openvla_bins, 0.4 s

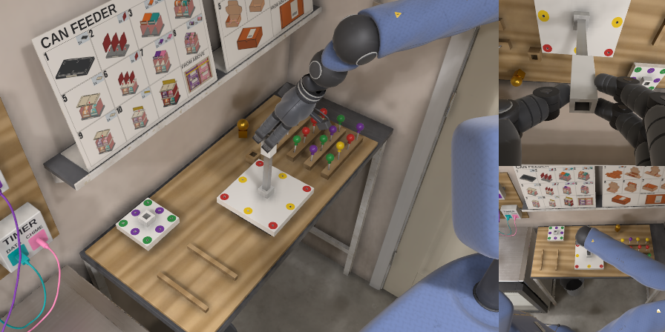R 53 -75 1202, -40 46 80, -58 55 -60, 22, tips 0 -22 175, 15 22 177, -15 22 177. Base. Camera 1091, 1 -70 -71

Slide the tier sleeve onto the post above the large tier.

127 153 154 128 128 128 11 128 128 128 128 128 128 128 128 128 128 128 128
